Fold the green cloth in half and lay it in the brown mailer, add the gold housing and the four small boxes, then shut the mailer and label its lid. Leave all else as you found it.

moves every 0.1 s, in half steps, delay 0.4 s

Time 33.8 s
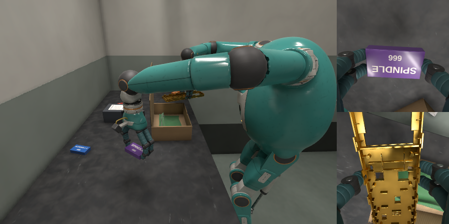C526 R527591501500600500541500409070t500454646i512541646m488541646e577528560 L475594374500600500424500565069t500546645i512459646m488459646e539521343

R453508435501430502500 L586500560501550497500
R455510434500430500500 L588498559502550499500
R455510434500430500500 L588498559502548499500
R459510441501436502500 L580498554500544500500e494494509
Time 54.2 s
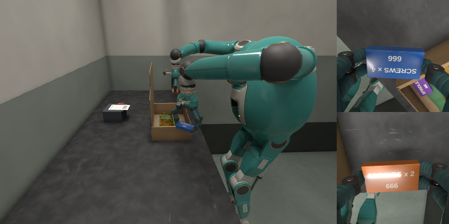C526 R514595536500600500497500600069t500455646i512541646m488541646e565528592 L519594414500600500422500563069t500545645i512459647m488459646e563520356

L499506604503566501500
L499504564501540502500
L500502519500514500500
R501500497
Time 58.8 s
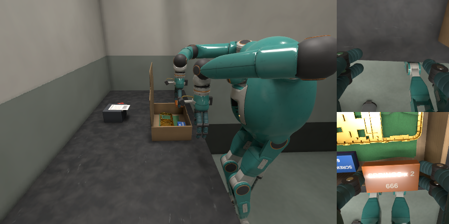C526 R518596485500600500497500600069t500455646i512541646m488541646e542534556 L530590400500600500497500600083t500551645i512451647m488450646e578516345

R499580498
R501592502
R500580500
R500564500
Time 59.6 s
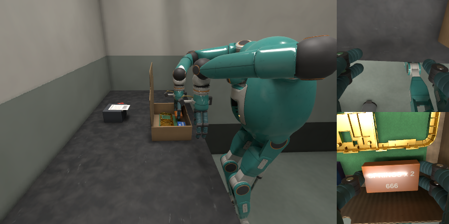C526 R518616485500600500497500600069t500455646i512541646m488541646e543543555 L530590400500600500497500600083t500551645i512451647m488450646e578516345

Rt500497500i500503500m500503500
Rt500496500i500504500m500504500
Rt500495500i500506500m500507500
Rt500498500m500505500
hold
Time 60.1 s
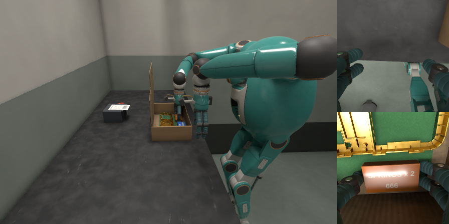C526 R518620485500600500497500600073t500453646i512543647m488542646e544546554 L530590400500600500497500600083t500551645i512451647m488450646e578515345

hold
Rt500501500m500501500
hold
hold
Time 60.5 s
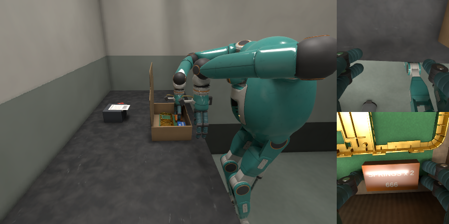C526 R518620485500600500497500600082t500448646i512548647m488548647e544546554 L530590400500600500497500600083t500551645i512451647m488450646e578516345

R499452498
R498406501t500496500i500504500m500504500
R498394508
R497412518
R488438545502498499500
R481466573
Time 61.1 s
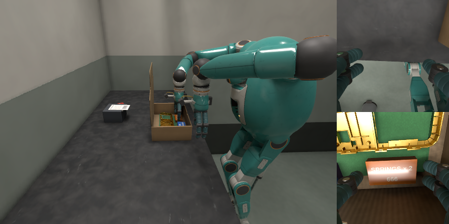C526 R518616485500600500497500600082t500449646i512549647m488549647e543545555 L530590400500600500497500600083t500551645i512451647m488450646e578516345

R478486594500496500500
R475498605
R475502607500496500500
R472502607
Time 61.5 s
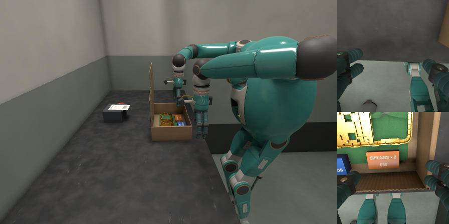C526 R516596492500600500497500600090t500446646i512552647m488553647e544534560 L530590400500600500497500600083t500551645i512451647m488450646e578516345

R472502607502498499500
R473502608502496499500
R475502607
R475502607500496500500
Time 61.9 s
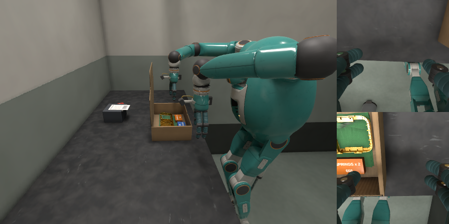C526 R510595515499600500494500600090t500446646i512552647m488553647e551531576 L530590400500600500497500600083t500551645i512451647m488450646e578516345

R475502607
R473500608502498499500
R472500607502496499500
R473502606
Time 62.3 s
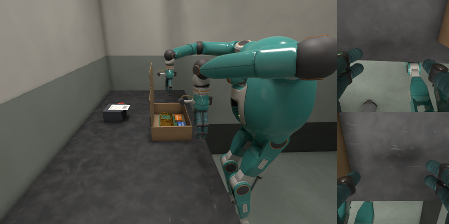C526 R504596538500600500492500600090t500446646i512552647m488553647e560530587 L530590400500600500497500600083t500551645i512451647m488450646e578516345

R475502607501496502500
R475502607
R473500606500496500500
R475500597502496499500
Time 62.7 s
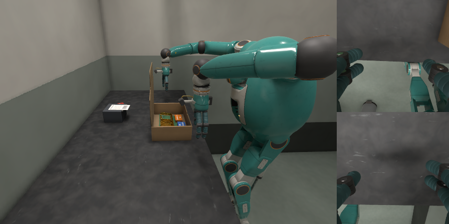C526 R499596559501600500489500599090t500446646i512552647m488553647e566529592 L530590400500600500497500600083t500551645i512451647m488450646e578516345

R486500561
R495500519
R498500501
hold
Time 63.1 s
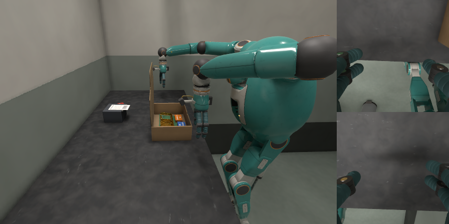C526 R492596586500600499486501599090t500446646i512553647m488553647e567530593 L530590400500600500497500600083t500551645i512451647m488450646e578516345

hold
hold
hold
B504500504
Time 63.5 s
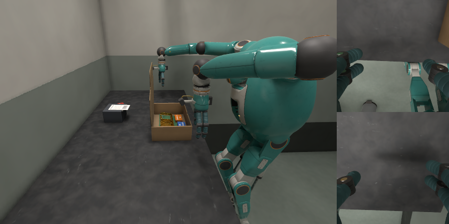C526 R491596591500600500486500599090t500446646i512553647m488553647e566530592 L530590400500600500497500600083t500551645i512451647m488450646e578516345

B515499515
B529497531
B542496546
B552497556
B557497562
B557497562
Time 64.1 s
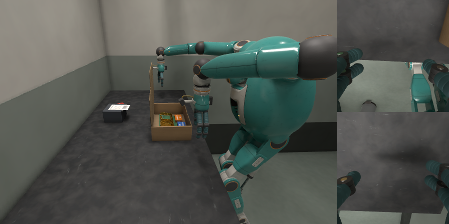C526 R487596588500600500484500599090t500446646i512553647m488553647e561530591 L530589398500600500496500600083t500551645i512451647m488450646e578516344

B552497557
B542497547
B530497533
B515499517
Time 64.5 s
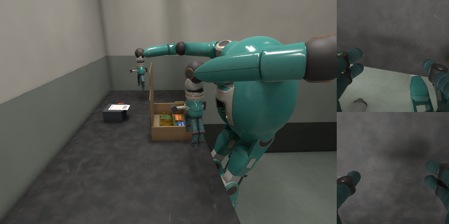C526 R448597565500600500468500595090t500446646i512553647m488553647e521530580 L520590384500600500479500598083t500551645i512451647m488450646e578516339

hold
hold
hold
hold
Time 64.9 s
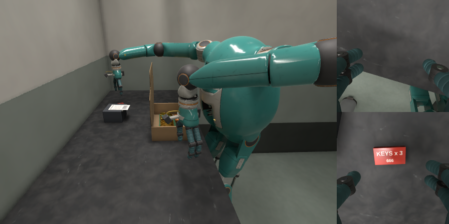C526 R416597538501600500455500589090t500446646i512553647m488553647e487530564 L514590370500600500465500594083t500551645i512451647m488450646e578516334

hold
hold
hold
hold
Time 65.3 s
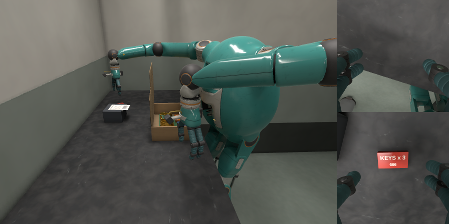C526 R416596537500600500454500589090t500446646i512553647m488553647e486530563 L516590369500600500465500594083t500551645i512451647m488450646e579515333

R500500500
hold
R505528504
R512574509500502500500
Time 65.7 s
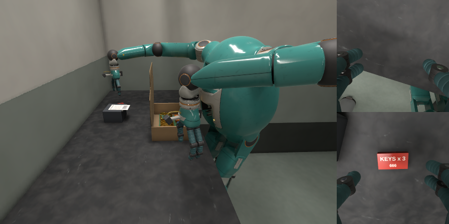C526 R416596537500600500454500589090t500446646i512553647m488553647e486530563 L515590369500600500465500594083t500551645i512451647m488450646e579516333

R515600509500504500500
R511598507
R505576504
R503550501
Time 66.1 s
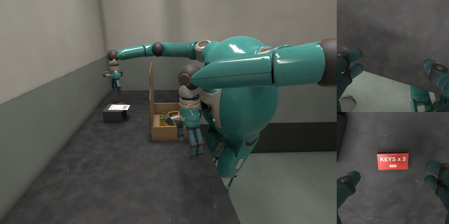C526 R416598537500600500454500589090t500446646i512553647m488553647e486531563 L515590369500600500465500594083t500551645i512451647m488450646e579515333

R501526502
hold
hold
Rt500508500i500495500m500495500
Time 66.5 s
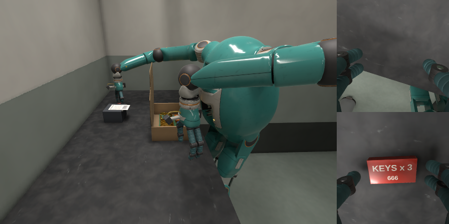C526 R419619538500600500456500590090t500446646i512553647m488553647e487540563 L515590369500600500465500594083t500551645i512451647m488450646e579516333

Rt500515500i500488500m500488500
Ri500488500m500488500
Rt500507500i500488500m500488500
Rt500493500i500499500m500499500
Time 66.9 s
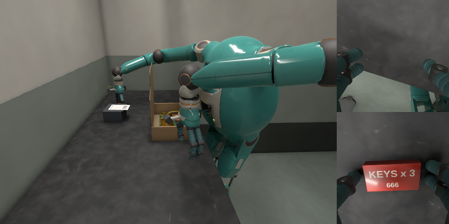C526 R419622539500600500456500590090t500446646i512553647m488553647e487542563 L515590369500600500465500594083t500551645i512451647m488450646e579515333

Rt500498500i500497500m500498500
Rt500505500i500496500m500496500
Rt500512499i500490499m500490499
hold
